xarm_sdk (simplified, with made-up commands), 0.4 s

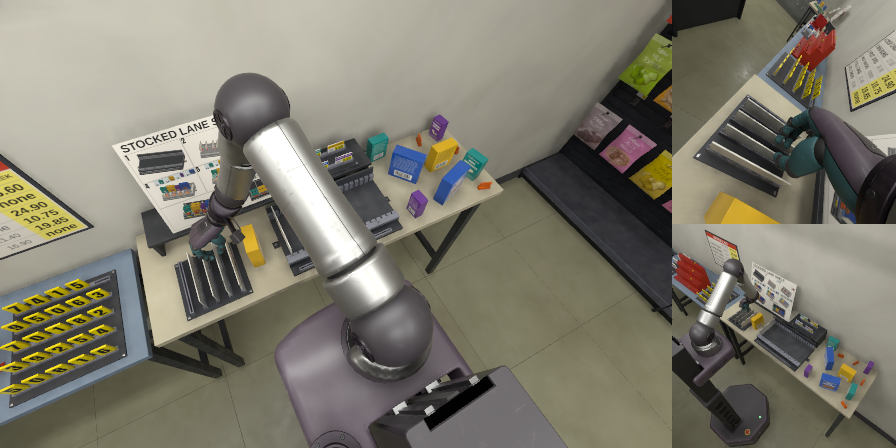R 506 242 96, 1 0 -100, 4 100 0, 13, tips 15 33 124, 24 61 125, 6 61 125, -9 40 66, -22 39 59. Base. Camera 3 123 901, 45 -24 -86, -47 -88 0
arm.set_servo_cartesian([506.1, 242.2, 95.6, 179.8, 0.6, 178.0])
arm.set_gripper_position(116)
arm.move_thumb(14.8, 32.7, 123.8)
arm.move_index(23.8, 60.6, 125.1)
arm.move_middle(5.8, 61.1, 125.0)
arm.move_ring(-9.5, 40.1, 65.8)
arm.move_little(-21.6, 38.7, 59.1)
base.move(0.0, 0.0, 0.0)

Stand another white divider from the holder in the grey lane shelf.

arm.set_servo_cartesian([500.7, 327.5, 67.7, 180.0, 0.3, 178.0])
arm.move_thumb(14.8, 33.5, 123.9)
arm.move_index(23.8, 60.7, 125.0)
arm.move_ring(-9.5, 40.2, 65.6)
arm.move_little(-21.4, 38.7, 59.1)
